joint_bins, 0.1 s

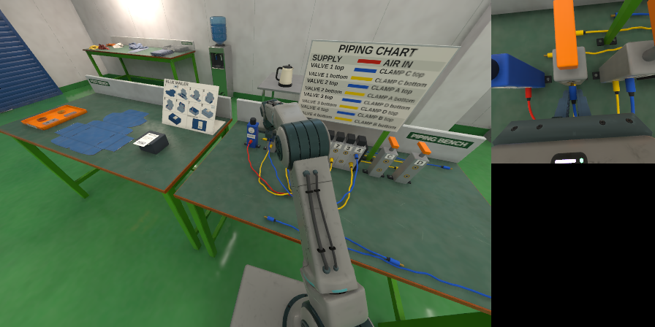R joints -30 43 -12 67 -4 49 30, 727 239 112, 42 -4 -91, -9 -100 0, 13. Torso joints 440. Base. Camera 2 173 607, 70 20 -68, 27 -96 0

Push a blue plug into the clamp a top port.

129 129 128 126 128 129 127 1 128 128 128 128
